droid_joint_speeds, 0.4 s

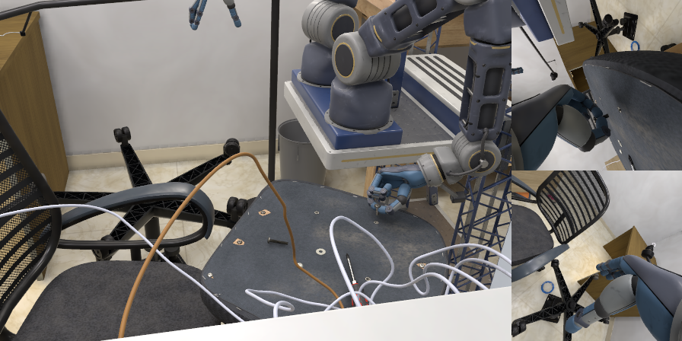R joints -19 -14 10 132 -29 32 50, 521 7 951, 0 0 -100, 100 0 0, 81, tips 13 -10 103, 18 89 104, 3 90 105, -11 90 102. L joints 105 44 -5 133 -121 -65 -67, 267 428 690, 69 42 -59, -51 86 2, 0, tips 15 -30 90, 16 -43 91, 6 -37 56, -9 -35 50. Torso joints 359. Camera 650 1224 1289, -16 -84 -51, -98 18 1

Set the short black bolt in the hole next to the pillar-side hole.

[0.00, 0.00, 0.00, 0.00, 0.00, 0.00, 0.00, 0.00, 0.000, 0.000, 0.000, 0.000, 0.000, 0.000, 0.000, 0.000, 0.000, 0.000, 0.000, 0.000, 0.00, 0.05, 0.00, -0.01, 0.01, 0.01, -0.04, 1.00, 0.000, 0.000, 0.000, 0.000, 0.000, 0.000, 0.000, 0.000, 0.000, 0.000, 0.000, 0.000, 0.000]
